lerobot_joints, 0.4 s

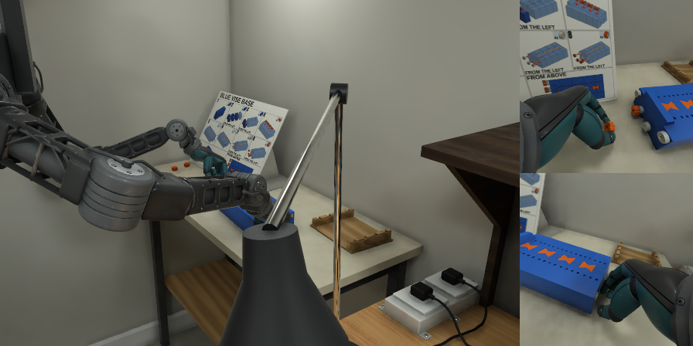R joints 63 43 -85 82 68 -32 40, 632 -145 28, -7 37 -93, 98 19 0, 20, tips 15 29 124, 24 64 125, 6 64 125, -10 40 66. L joints 13 13 -5 98 27 -71 38, 587 196 38, 3 -56 -83, -94 -30 17, 8, tips 15 -30 124, 16 -61 126, 6 -44 65, -10 -42 58. Torso joints 427. Base. Camera 271 -1178 595, 29 89 -34, 95 -31 0
{"right_j1.pos": 63.5, "right_j2.pos": 42.8, "right_j3.pos": -85.1, "right_j4.pos": 82.0, "right_j5.pos": 68.1, "right_j6.pos": -32.4, "right_j7.pos": 39.8, "right_grip.pos": 21, "right_thumb_x.pos": 14.8, "right_thumb_y.pos": 29.1, "right_thumb_z.pos": 124.1, "right_index_x.pos": 23.9, "right_index_y.pos": 64.5, "right_index_z.pos": 125.2, "right_middle_x.pos": 6.4, "right_middle_y.pos": 64.3, "right_middle_z.pos": 125.2, "right_ring_x.pos": -10.2, "right_ring_y.pos": 40.2, "right_ring_z.pos": 65.7, "left_j1.pos": 12.7, "left_j2.pos": 13.0, "left_j3.pos": -4.7, "left_j4.pos": 98.5, "left_j5.pos": 26.5, "left_j6.pos": -71.3, "left_j7.pos": 38.4, "left_grip.pos": 8, "left_thumb_x.pos": 15.1, "left_thumb_y.pos": -29.7, "left_thumb_z.pos": 123.8, "left_index_x.pos": 15.5, "left_index_y.pos": -61.0, "left_index_z.pos": 125.6, "left_middle_x.pos": 6.3, "left_middle_y.pos": -44.4, "left_middle_z.pos": 65.3, "left_ring_x.pos": -10.2, "left_ring_y.pos": -42.2, "left_ring_z.pos": 58.3, "t1.pos": 426.7, "forward.pos": 0.0, "left.pos": 0.0, "turn_left.pos": 0.0}

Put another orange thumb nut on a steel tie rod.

{"right_j1.pos": 63.4, "right_j2.pos": 42.8, "right_j3.pos": -85.1, "right_j4.pos": 82.0, "right_j5.pos": 68.0, "right_j6.pos": -32.3, "right_j7.pos": 39.8, "right_grip.pos": 22, "right_thumb_x.pos": 14.5, "right_thumb_y.pos": 28.9, "right_thumb_z.pos": 124.0, "right_index_x.pos": 24.0, "right_index_y.pos": 64.6, "right_index_z.pos": 125.3, "right_middle_x.pos": 6.4, "right_middle_y.pos": 65.0, "right_middle_z.pos": 125.2, "right_ring_x.pos": -10.1, "right_ring_y.pos": 40.2, "right_ring_z.pos": 65.2, "left_j1.pos": 11.9, "left_j2.pos": 12.5, "left_j3.pos": -9.0, "left_j4.pos": 94.8, "left_j5.pos": 34.7, "left_j6.pos": -60.0, "left_j7.pos": 40.0, "left_grip.pos": 0, "left_thumb_x.pos": 15.6, "left_thumb_y.pos": -36.8, "left_thumb_z.pos": 122.1, "left_index_x.pos": 16.5, "left_index_y.pos": -53.8, "left_index_z.pos": 123.6, "left_middle_x.pos": 6.3, "left_middle_y.pos": -44.4, "left_middle_z.pos": 63.7, "left_ring_x.pos": -10.2, "left_ring_y.pos": -43.1, "left_ring_z.pos": 56.3, "t1.pos": 427.2, "forward.pos": 0.1, "left.pos": 0.0, "turn_left.pos": 0.0}
